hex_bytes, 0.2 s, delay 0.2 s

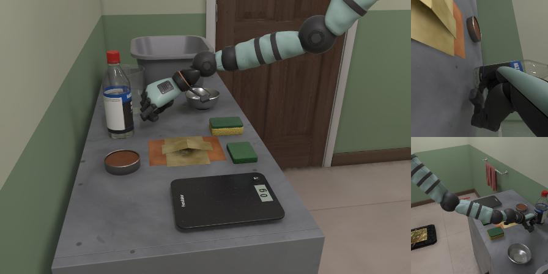R -172 448 1028, -52 78 36, -66 -10 -75, 11, tips 15 27 108, 22 61 109, 5 44 68, -11 40 60, -27 38 55. Base. Camera 480, 0 45 89, 100 -1 0

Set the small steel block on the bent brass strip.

98588267B8608607C1FFF8008008008008008008008007F37FF8047E8800800800800800800
